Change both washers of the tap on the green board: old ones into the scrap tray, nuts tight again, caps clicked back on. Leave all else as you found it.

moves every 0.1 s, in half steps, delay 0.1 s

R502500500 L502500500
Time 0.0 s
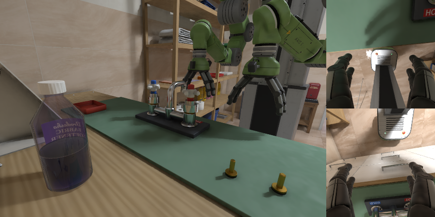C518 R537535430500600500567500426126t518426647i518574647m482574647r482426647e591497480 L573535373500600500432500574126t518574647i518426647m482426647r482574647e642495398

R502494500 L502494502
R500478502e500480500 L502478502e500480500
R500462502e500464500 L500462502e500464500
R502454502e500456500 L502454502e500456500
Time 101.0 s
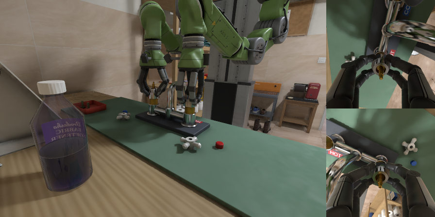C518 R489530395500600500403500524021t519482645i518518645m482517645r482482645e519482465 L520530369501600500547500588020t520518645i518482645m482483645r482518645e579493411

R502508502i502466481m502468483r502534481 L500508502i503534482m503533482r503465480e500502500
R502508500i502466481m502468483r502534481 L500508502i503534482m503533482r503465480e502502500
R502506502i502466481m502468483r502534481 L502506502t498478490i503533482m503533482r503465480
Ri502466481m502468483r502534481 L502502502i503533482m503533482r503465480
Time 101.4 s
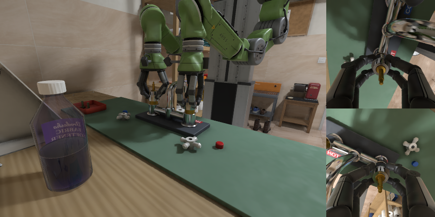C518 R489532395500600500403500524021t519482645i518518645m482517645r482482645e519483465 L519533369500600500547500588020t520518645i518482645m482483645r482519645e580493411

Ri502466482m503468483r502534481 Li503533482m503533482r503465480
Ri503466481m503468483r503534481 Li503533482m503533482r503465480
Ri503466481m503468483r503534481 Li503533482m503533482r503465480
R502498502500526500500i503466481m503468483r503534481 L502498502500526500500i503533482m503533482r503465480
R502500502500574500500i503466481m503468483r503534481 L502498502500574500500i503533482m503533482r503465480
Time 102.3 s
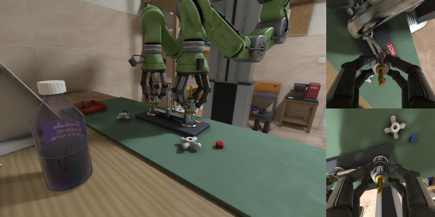C518 R489533395500600500461500592021t519482645i518518645m482517645r482482645e519488464 L519533369500600500599500515020t520518645i518482645m482482645r482518645e581490412

R500498502500618500500i503466482m503468483r503535481 L502498502500618500500i503534482m503533482r503465480e504478502
R500498502500618500500i503466482m503468483r503534481 L502498502500618500500i504534482m504533482r503465480
R500498502500618502500i503466482m503468483r503535481 L502498500500618500500t497479490i504534482m504533482r503465480
R500498502500618502500i503466482m503468483r503534481 L502498500500618500500i504534481m504533482r504465480
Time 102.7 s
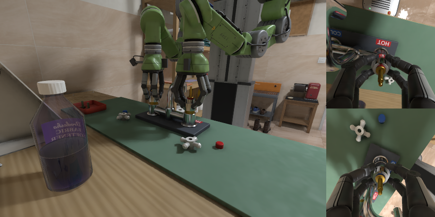C518 R489533395500600500548500588021t519482645i518518645m482517645r482482645e518492463 L519533369500600500573500432020t519518645i518482645m482482645r482518645e582486412

R498498502500618500500i503466482m503468483r503535481 L502498500498618500500i504534481m504533482r504465480
R498498502500620500500i503466482m503468483r503534481 L502498500498618500500i504534482m504533482r504465480e502474502
R498498502500618500500i503466482m503468483r503534481 L502498500500618500500i504534482m504534482r504465480
R500498504500618500500i503466482m503468483r503534481 L502498500500618500500i504534482m504534482r504465480
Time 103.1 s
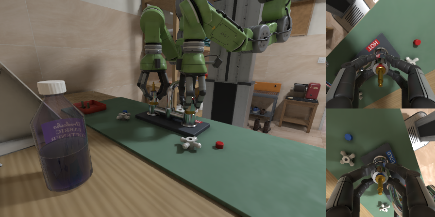C518 R489533395500600500598500517021t519482645i518518645m482517645r482482645e518496462 L520533369500600501492501400020t519518645i518482645m482482645r482518645e582481413

R500498504500618500500i503466482m503468483r503534481 L502498500498618500500i504534482m504534482r504465480
R500498504500618500500i503466482m503468483r503534481 L502498500498618500500i504534482m504534482r504465480
R500498504500618500500i503466482m503468483r503534481 L502498500498618500500i504534482m504534482r504465480e496502498
R500498504500618500500t498523489i503466482m503468483r503534481 L502498500498618500500i504534482m504534482r504465480
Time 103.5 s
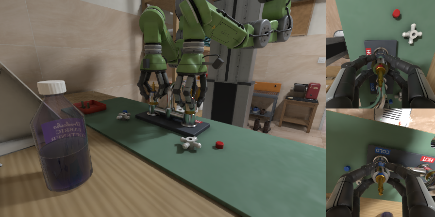C518 R489533395500600499575500434021t519482645i518518645m482517645r482482645e517499461 L520533369500600500417500444020t519518645i518482645m482482645r482518645e583479413

R500498504500618500500i503466482m503468483r503534481 L502498500498618500500i504534482m504534482r504465480e496504498
R500498504500618500500i503466482m503467483r503534481 L500498500500618500500i504534482m504534482r504465480e496506497
R500498504500618500500i503466482m503467483r503534481 L500498500500618500500i504534482m504534482r504465480
R500498504500618500500i503466481m503467482r503534481 L502498500500618500500i504534482m504534482r504465480e498500498
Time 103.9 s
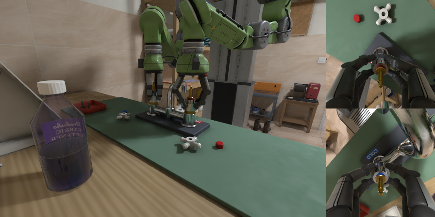C518 R489533395500600500506500400021t519482645i518518645m482517645r482482645e517499461 L520533369500600501402500519020t519518645i518482645m482482645r482518645e582479413

R502500504500618500500t499512495i502481492m502482493r502519492 L502498500500618502500t499489496i502518493m502518493r502481492
R502500504500618500500t500501500i500499500m500499500r500501500 L500498500500618502500t500499500i500500501m500500501r500499500e500502498
R502498502500592498500t500499500i500501500m500501500r500499500 L500498502498592500500t500501500i500499500m500499500r500501500
R500500502500544498500t500499500i500501500m500501500r500499500 L500500502500544500500t500501500i500499500m500499500r500501500
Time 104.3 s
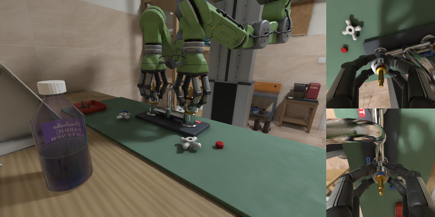C518 R489533395500600500423500436024t519480645i518521646m482520646r482481646e517499461 L520533369500600500457500590024t519520646i518480646m482480646r482521646e583479413

R500500502500484500500t500498500i500501500m500501500r500498500 L500500502500484500500t500501499i500499499m500499499r500501499
R502500502500426500500t500498500i500501500m500501500r500498500 L502500502500426500500t500502500i500498500m500498500r500501500
R502500502500392500500t499494500i500505500m500507500r500494500 L502500502500392500500t499506500i500493500m500494500r500505500
R500498502500382500500t499492500i500506500m500508500r500493500 L500498500500382500500t499508501i500492500m500493500r500506501
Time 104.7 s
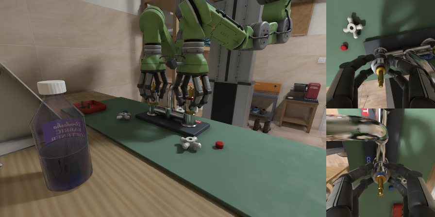C518 R489533395500600500448500415029t519478646i518523646m482522646r482478646e518498461 L520533369500600500431500572028t519522645i518478646m482478646r482523645e582480413

R500498502500382500500t499495501i500506501r500494501 L500498502500382500500t499507501i500494500r500506501
R502498502500382500500i500503501m500503501r500497501 L502500502500382500500t500502501i500498501m500498501r500503501
R502498502500382500500 L502498502498382500500e498514498
R502498502500384500500m500499500 L502498502498382500500
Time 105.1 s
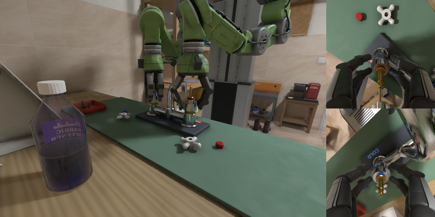C518 R489533395500600500545500410041t518472646i518529647m482529647r482471647e518493463 L520533369500600500402500480041t518529646i518471647m482472647r482528647e582485412

R500498502498382500500i500499500m500499500 L500500502500382500500
R502500502500382500500 L500500502500382500500
R500498502500382502500 L500498502500382500500
R500498502500382500500 L502498502500382500500
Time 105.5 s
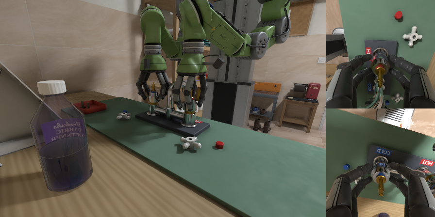C518 R489533395500600500598500480040t518472646i518528647m482528647r482471647e519489464 L519533369500600500456500410040t518528647i518472647m482472647r482528647e581489412

R502498502500384500500 L502498502500382500500
R502498502500382500500 L502500502500382500500
R502498502500382500500 L502500502500384500500
R502500502500384500500e500492500 L500498502500382500500e496506497
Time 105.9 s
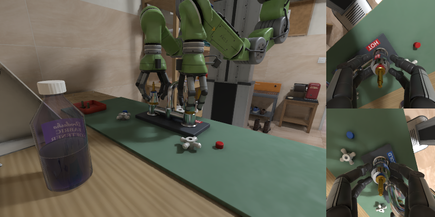C518 R489533395500600500577500564040t518472646i518528647m482528647r482471647e519485465 L520533369500600500542500409040t518528647i518472647m482472647r482528647e580494411

R500500502498382500500 L500498502500382500500
R500498502498382500500 L502498502500382500500
R502498502500382502500 L500498502500382500500
R502498502500382502500 L500500502500382500500
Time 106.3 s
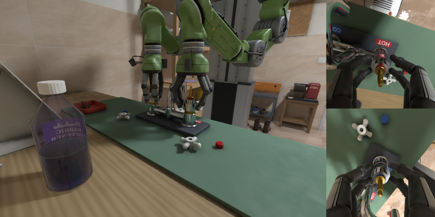C518 R489533395500600500510500600040t518472646i518528647m482528647r482471647e519483465 L520533369500600500594500466040t518528647i518472647m482472647r482528647e580495411

R500498502500382500500 L502500502500382500500
R500500502500384500500 L502498502500384500500
R502500502500382500500t500505500i500494500m500495500r500505500e500492500 L502498500500382500500t500495500i500506500m500506500r500495500
R502498502500382500500 L502498502500382500500
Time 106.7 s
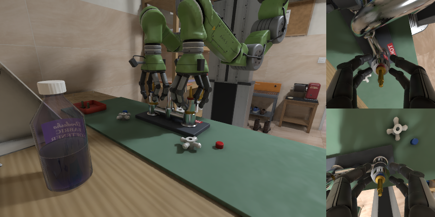C518 R489533395500600500421500561038t518473646i518527647m482527647r482472647e519479466 L520533369501600500578499562038t518527647i518473647m482473647r482528647e578498410

R502498502500408500500t500505500m500495500r500505500 L500498502498410500500t500495500i500506500m500506500r500495500
R502498502500458500500t500505500i500495500m500495500r500505500 L502498502498458500500t500495500i500505500m500505500r500495500
R500498502500490500500t500502500i500499500m500498500r500502500 L502498502t500499500i500502500m500502500r500499500
Rt500509497i500485495m500486495r500514495 Lt500490496i500515494m500515494r500486495
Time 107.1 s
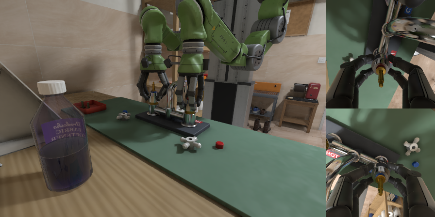C518 R489533395500600500403500523028t518478647i518522647m482522647r482478647e519478466 L520533369501600500547500589028t518522647i518478647m482479647r482522647e578498410

Rt500516493i500475489m500476490r500523490 Lt500482493i500527488m500526488r500475489
R500498502500528500500t500517493i500475489m500476490r500524490 L502498502500528500500t500484494i500523490m500523490r500478491
R502498502500574500500t500515494i500478490m500480491r500522491 L502498502500574500500m500521491r500480492
R502496502498606500500i500479491m500481492 L502498502500606502500m500519493
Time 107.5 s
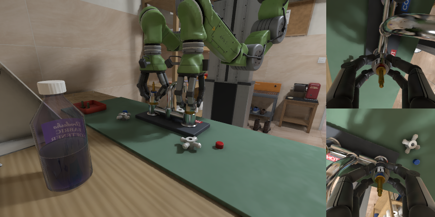C518 R489534395500600500412500548022t519481645i518518645m482518645r482480645e519479466 L520534369501600500568500573023t519520646i518481646m482483645r482519645e579498410

R502496502498618500500t499515494i500478490m500479491r500523490 L502496502500618500500i500522491m500520492r500480492
R502496502500618500500t499517493i500475489m500476490r500526489 L502496502500618500500t499484493i500524489m500523490r500477490
R502496502500618500500t499519492i500472487m500474488r500529487 L502498502500618500500t499482492i500527487m500525488r500475489
R500496502500618502500t499520491i500471486m500473487r500530486 L502498502500618500500m500526488
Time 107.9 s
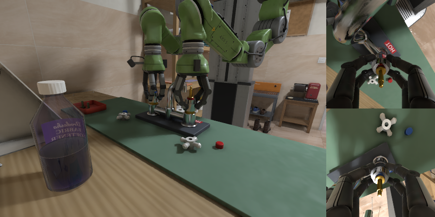C518 R489534395500600500471500596021t519481645i518518645m482518645r482481645e519483466 L519534369500600500600500504022t519519646i518481646m482483646r482519645e580495411

R500496502500618500500i500472486r500528486 L502496502500618500500m500525488
R500496500500618500500t499518492i500473487m500474488r500528487 L502496502500618500500t499483493i500527488r500476490
R500496502500618500500m500475488r500527488 L502496502500618500500
R500496502500618500500 L502496502500618500500
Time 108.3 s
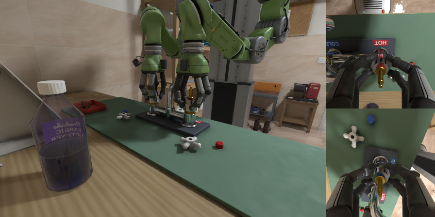C518 R489534395500600500566500575020t519481645i518518645m482518645r482481645e519488465 L519534369500600500556500417022t519519645i518481646m482483646r482518645e581491412

R500496502500618500500 L502496500500618500500
R500496502500618500500 L502496500498618500500t499484493i500526488m500524489r500477490
R500496502500618500500t499517493i501474488r501526488 L504496500498616500500
R498496502500620500500 L502496500500618500500
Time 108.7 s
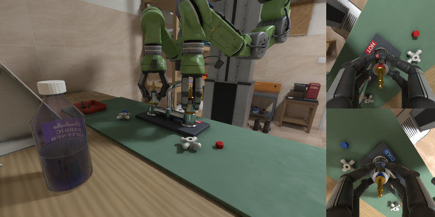C518 R489534395500600499600500495021t519481645i518518645m482518645r482481645e518493464 L519534369500600500470500405022t519519645i518481646m482482646r482518645e582487412

R498496502500618500500 L502496500500618500500
R500496504500618500500 L502496500498618500500
R500496504500618500500i501474488m501476489 L502496500498618500500
R500496504500618500500 L502496500500618500500
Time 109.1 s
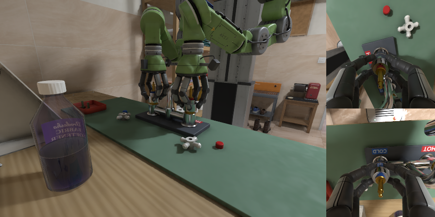C518 R489534395500600499558500419021t519481645i518518646m482518645r482481645e518497462 L520534369500600500407501464022t519519645i518481646m482482646r482518645e582483413

R500496504500618500500 L502496500500618500500e502464500
R500496504500618500500 L502496500500618502500i501526488m501524489
R500496504500618500500 L500496500500618502500r501478491e500490498
R500496504500618500500t499508497i500486495m500487495r500513495 L500496500498618502500t499492497i500514495m500513495r500488496e498506498
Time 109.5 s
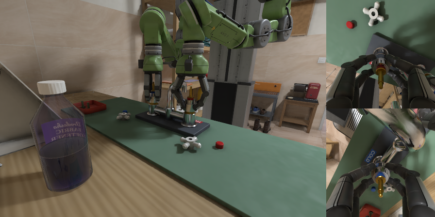C518 R489534395499600500472500404021t519482645i518518646m482518645r482481645e518499461 L520534369500600501414500551022t519519645i518481646m482483646r482519645e583478413

R500496504500618498500t500499500i500499500m500499500r500500501 L500496500498618500500t500501500i500500501m500501500r500499500
R500496504500590498500i500501500m500501500r500499500 L500496500500590500500i500499500m500499500r500501500
R500498504500544500500t500499500i500501500m500501500r500499500 L500496502500542500500t500501500i500498500m500498500r500501500
R502498502500484500500t500499499i500501499m500501499r500498499 L500498502500484500500t500501499i500498499r500501499
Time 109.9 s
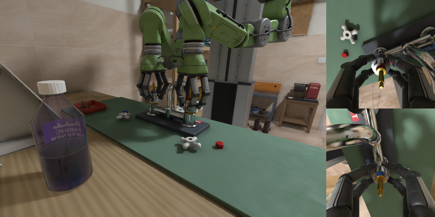C518 R489534395500600500421500438026t519479646i518521646m482520646r482479646e517499461 L520534369500600500460500592026t519521646i518479647m482481646r482521646e583477413

R502498502500426500500t500498499i500501499m500502499r500498499 L500498502500426500500t500502500m500498500r500501500
R500500502500392500500t500494500i500506500m500506500r500494500 L500498502500392500500t500506500i500494500m500493500r500505500
R500500502500382500500t499493501i500507500m500507501r500494501 L500498502498382500500t499506501i500493500m500492500r500506500
R502498502500382500500t499496501m500505501 L502500502500382500500t499504501i500495501m500493500r500506501
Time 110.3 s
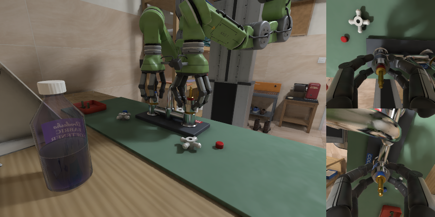C518 R489534395500600500468500405034t519475645i518525646m482524645r482475646e518497462 L519533369500600500416500555034t519525646i518476646m482475646r482524646e582479413

R502498504500382500500i500502500r500498501 L502500502500382500500m500498501r500503501
R502498502500382500500 L502500502500382500500
R500498502500382500500 L500498502500382500500m500501500
R500500502500382500500t500500501 L500498502500382500500
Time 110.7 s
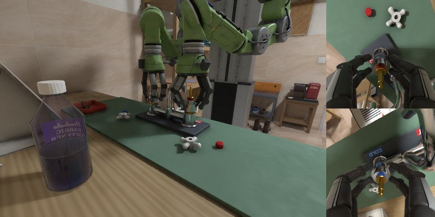C518 R489533395500600500554500416040t518472646i518528646m482528646r482472647e518494463 L520534369500600500405500468040t518528646i518472647m482471647r482529647e582484412

R502500502500382500500 L502500502500382500500
R502498502500384500500 L502498500500382500500
R502496502498384500500 L502498502500384498500
R500498502500382502500 L500498502500382498500
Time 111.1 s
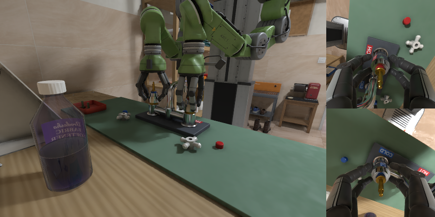C518 R489533395500600500600500501040t518472647i518528646m482528646r482472647e519489464 L520533369500600500476500403040t518528646i518472647m482472647r482529647e581489412

R500500502500382502500 L500500502500382500500e496512497
R502500502500382500500 L500498502500382500500
R502498502500384500500 L502500502500384500500
R502498502500382500500 L502500502500382500500
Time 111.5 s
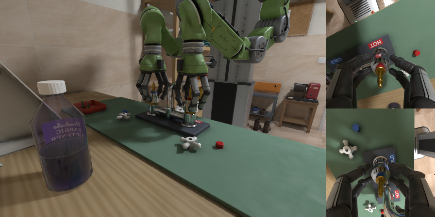C518 R489534395500600500570500572040t518472647i518528646m482528646r482472647e519486465 L520533369500600500552500415040t518528646i518472647m482472647r482529647e580492411

R500498502500382500500e500492500 L502498502500382500500e496510497
R500498502500382500500e500502498 L500498502500382500500e498500498
R500498502500382500500 L500498502500382500500
R502498502500382500500 L502498502500382500500
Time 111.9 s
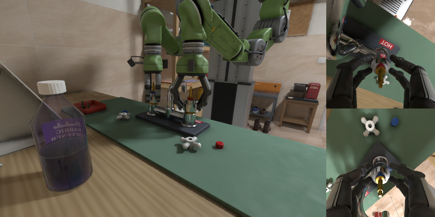C518 R489533395500600500476500597040t518472647i518528646m482528646r482472647e519484465 L520534369500600500600500499040t518528646i518472647m482472647r482528647e580494411

R502498502498382500500 L502498502500382500500
R502498502498382500500t500506500i500496501m500496501r500505500 L502500502500384500500t500495500i500506500m500505500r500495500
R500498502500382500500e500474502 L500498502498384500500
R500500502500410500500t500506500i500496500m500495500r500505500 L500498502498408500500t500495500i500506500m500505500r500495500
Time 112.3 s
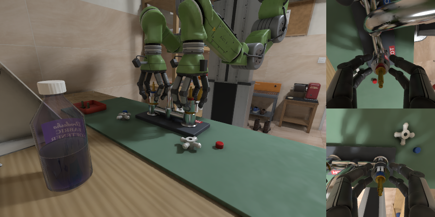C518 R489534395500600500414500551035t518475647i518527647m482526647r482474647e519481466 L520534369500600500571500570035t518525646i518474647m482474647r482526647e579497410

R502498502500458500500t500504500i500494500m500494500r500505500e500500498 L502498502500456500500t500495500i500505500m500505500r500494500
Rt500503499i500496499m500495499r500504499 Lt500499500i500502500m500501500r500498500
Rt500512495i500483494m500483494r500517494 Lt500490496i500516494m500515495r500484494
R500500504500500500500t500518492i500476489m500475489r500524489 Lt500482492i500527487m500526488r500474488
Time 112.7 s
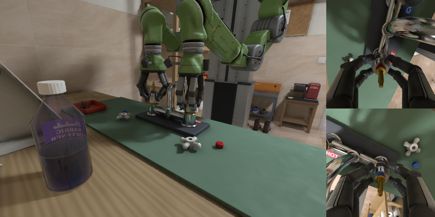C518 R489534395500600500403500523025t519480646i518521646m482521647r482479646e519479466 L520534369500600500547500588026t518521646i518479647m482480646r482521646e579499410

R500498502t500515494i500480492m500479491r500520492 Lt500481492i500527487r500474488
Rt499516494i500480492m500479492r500521492 Lt500485494i500524490m500521492r500479492
Rt499517493i500477491m500477490r500524490 L500496502t499482492i500528487m500524489r500475489
Rt499515494i500479492m500479491r500522491 Lt499479491i500531485m500528487r500472487
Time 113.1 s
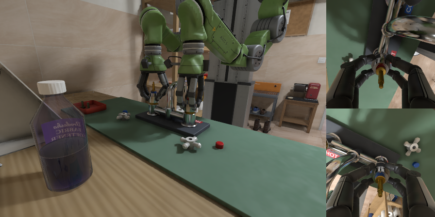C518 R489534395500600500403500523021t519482646i518519645m482519645r482481645e519479466 L520534369500600500547500588022t519519645i518481645m482483645r482519645e579499410

Rt499512496i500483494m500483494r500517494 Lt499477490i500534483m500530485r500469485
Rt499513494i500481492m500481492r500520492 Li500533483
Rt499512496i500484494m500483494r500517494 Lt499479490i500532484m500528486r500471485
R500496502t499511496i500485495m500485494r500516494 Lt499480491i500531485m500527487r500472487
Li500530486m500526488r500473488
R500496502500508500500i500486495r500515494 L500496502500508500500t499481492i500529486m500525488r500474488
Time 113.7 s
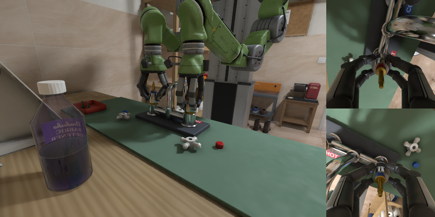C518 R489534395500600500403500523022t519481646i518519646m482519646r482481646e519479466 L520534369500600500547500588022t520519645i518481645m482483645r482518645e579499410

R500496502500550500500 L500496502500550500500
R500496502498594500500t499510496m501486495 L500498502500594500500m501524489
R500496502498614500500t499511496i501485494m501485494r501516494 L500496502500612500500t498482492i501528487r501475489
R500496502500618500500t499513495i501483493m501482493r501518493 L502496504500618500500i501528487m501523489r501475489
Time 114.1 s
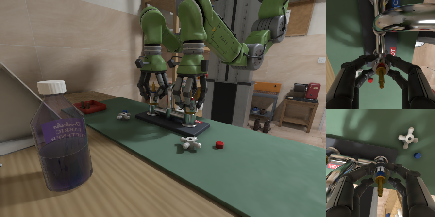C518 R489534395500600500425500566022t519481646i518519646m482519646r482481646e519482466 L520534369500600500583499556022t520519645i518481645m482483645r482518645e579497410

R500496502500618500500t499514494i501480492m501480491r501521491 L502498504500618502500
R500496502500618502500t499515494i501480492m501479491r501522491 L502496502500618502500
R500496502500618500500i501480492m501479491r501521491 L502496502500618500500
R500496502500618500500i501480492m501479491r501522491 L502498502498616500500
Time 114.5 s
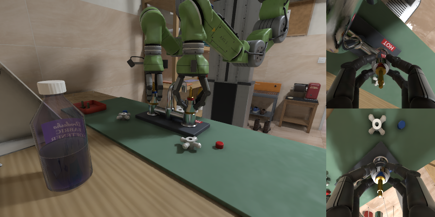C518 R489534395500600500505500600021t519482646i518519645m482519645r482481646e519486465 L519534369500600500595500470022t520519645i518481646m482483645r482518645e580494411

R500496502500618500500i501480492m501479491r501521491 L502496502498618500500
R500496502500618500500 L502496502500618500500i501528487m501523489r501476489
R500496502500618500500 L504496502500618500500i501528487m501523489r501476489
R500496502500618500500t499513495i501481493m501480492r501520492 L504496500500618500500i501528488m501523490r501476490
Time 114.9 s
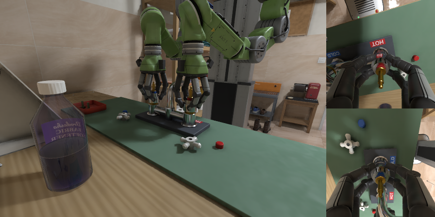C518 R489534395500600500581500558021t519482646i518519645m482519645r482481646e519491464 L519534369500600500536500407022t520519645i518481646m482483645r482518645e581490412

R500496504500618500500 L502496500500618500500i501528487m501524490r501476490
R500496502500618500500 L502496500498616500500i501529486m501524489r501476489
R500496502500618500500i501481492m501480492r501519492e497508494 L504496500498618500500i501528487m501524489r501477490
R500496502500618500500i501482492m501481492r501518492 L502496500500618500500t498483493i501528487m501524489r501477490
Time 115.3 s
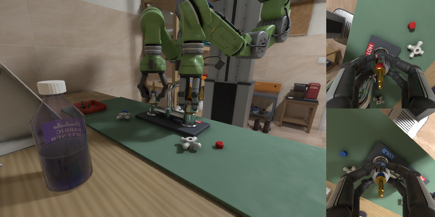C518 R489534395500600500599500484021t519482646i518519646m482519646r482481645e518494463 L519534369500600500460500408022t519518645i518481646m482482645r482518645e582487412

R500496502500618500500i501482493m501481493r501518493 L502496500500618500500i501528487m501523489r501477490
R500496502500618500500t499512496i501482493m501481493r501518493 L502496500498618500500i501527487m502523489r502478490
R500496502500618500500i501482493m501481493r501518493 L502496500498618500500i502528487m502523489r502478490
R500496502500618500500i501482493m501482493r501517493 L502496500500618500500t499483493i502528487m502523490r502478491
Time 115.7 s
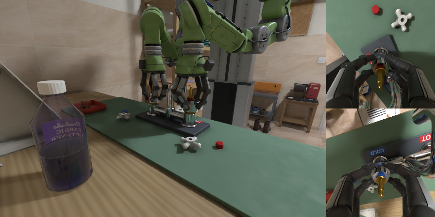C518 R489534395500600500548500413021t519482646i518519646m482519646r482481645e518497462 L520534369501600500403501475022t519519645i518481646m482482645r482518645e582483413

R500496502500618500500t498511495i501483493m501482493r501517493 L502496500500618500500i502527487m502523490r502478491e500472500
R500496502500618500500t499508497i501488496m501487496r501512496 L502496500500618502500t499487495i501521491m501518493r501483493
R500496502500618500500t500503499i500496499m500495499r500504499 L500496500500618502500t499496499i500507498m500506498r500494498e498494498
R500496502500610500500t501500500i500501500m500501500r500499500 L500496500500610500500t500501500i500499500m500499500r500501500
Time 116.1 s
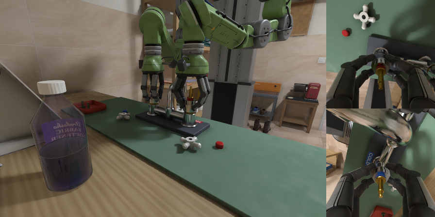C518 R489534395500600500462500408022t519482646i518519646m482519646r482481646e517499461 L520534369500600500420500560022t519519645i518481646m482482645r482518645e583478413

R500496504500568500500t500499500i500501500m500501500 L500496500500568500500t500501500i500499500m500499500
R500496504500516500500t500499500i500502500m500502500r500499500 L500498500500514500500t500501500i500499500m500498500r500501500
R500498502500454500500t499498500i500502500m500502500r500498500 L500498502500454500500t500502500i500498500m500498500r500501500
R502500502500404500500t499494500i500505500m500506500r500494500 L500498502500406500500t499505500i500494500m500494500r500504500
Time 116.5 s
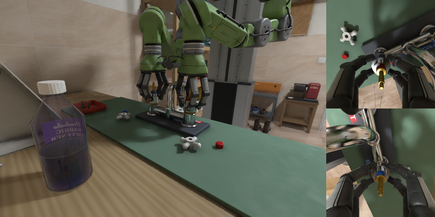C518 R489533395500600500425500434027t520479647i518522646m482522646r482479646e517498461 L520534369500600500455500589027t520522646i518479646m482479646r482522646e583478413

R502500502500384500500t499492500i500506500m500507500r500493500 L500500502500384500500t499506500i500493500m500493500r500506500
R502500502500382500500t499494500i500505500m500504500 L500500502500382500500m500493500r500506500
R500500502500382500500t500498500i500502500m500502500r500498500 L502500502500382500500m500497500r500503500
R500498502500382500500 L502500502500382498500i500499500
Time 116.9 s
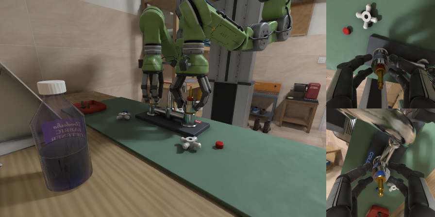C518 R489534395500600500501500400041t519471647i518528646m482528646r482472646e518495462 L519534369500600500403500524040t519528646i518472646m482472646r482528646e582482413

R502498502500382500500t500501500 L502498502500382498500m500500501
R502498502500382500500 L502498502498382500500
R502498502500384500500 L502498502498382500500
R500498502500384500500 L500498502500382500500
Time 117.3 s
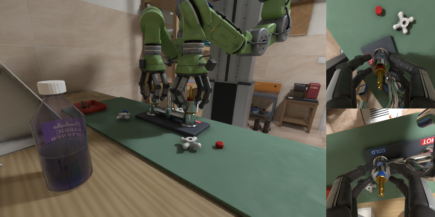C518 R489534395500600500579500439040t519472647i518528646m482528646r482472646e518492463 L520534369500600500421500439040t519528646i518472646m482472647r482528646e582487412

R500498502500382500500e500492500 L500500502500384500500e496510497
R502498502500382500500 L500500502500382500500
R502498502498382500500 L502498502500382500500
R502500502500382500500 L502498502500382500500
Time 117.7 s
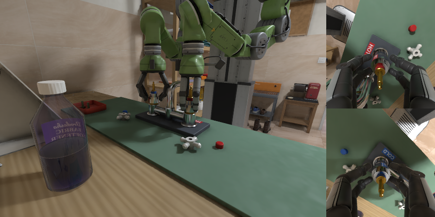C518 R489533395500600500597500524040t519472647i518528646m482528646r482472646e519489464 L519534369500600500499500400040t519528646i518472646m482472647r482528646e581490412

R500498502500382502500 L502498502500382500500
R500498502500382500500 L500498502500382500500
R502500502500382500500 L500498502500382500500
R502498502498382500500 L502500502500382500500e496510497
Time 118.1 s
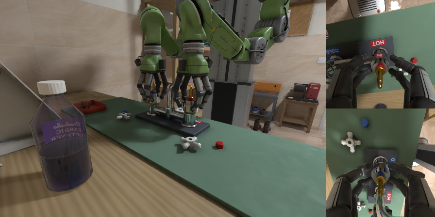C518 R489534395500600500542500591040t519472647i518528646m482528646r482472646e519485465 L520534369500600500578500437040t519528646i518472646m482472647r482528646e580494411

R502498502498382500500e500490504 L502500502500382500500e498502498
R500498502500384500500e500500500 L500498502500384500500e500498498
R500500502500384502500 L502498502500384500500
R500498502500382500500t500503500i500498500m500498500r500502500 L502498502500382500500t500498501i500502501m500503500r500498501
